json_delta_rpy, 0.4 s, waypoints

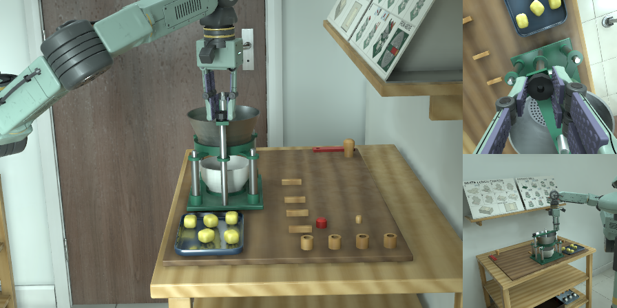R 691 59 234, 0 -1 -100, -94 33 0, 27. Base. Camera 741 -1438 589, -2 96 -29, 100 1 -3

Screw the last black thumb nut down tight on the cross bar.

{"arm": {"position": {"x": -1.0, "y": 0.9, "z": -1.0}, "rotation": {"roll": 0.0, "pitch": 0.0, "yaw": 0.3}, "grip": 0.35}}
